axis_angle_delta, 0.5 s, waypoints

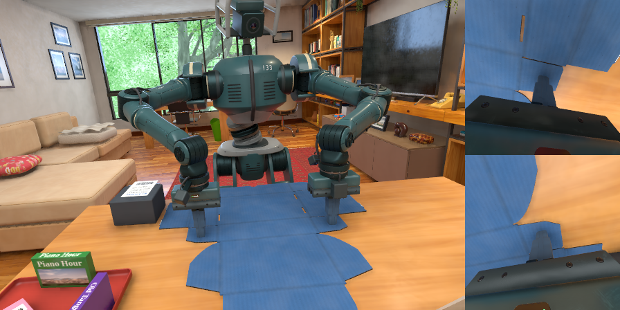R 542 -191 15, 1 0 -100, -1 -100 0, 0. L 538 139 15, 1 0 -100, 1 100 0, 0. Base. Camera 1118 -109 377, -96 2 -29, 4 100 -7

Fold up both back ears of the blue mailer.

right position: 3.2 1.8 -0.6; rotation: 0.03 0.65 0.76 0.6; gripper: 0.0
left position: 3.3 1.9 -0.7; rotation: 0.74 0.59 0.31 0.2
base: 0.1 0.0 0.0
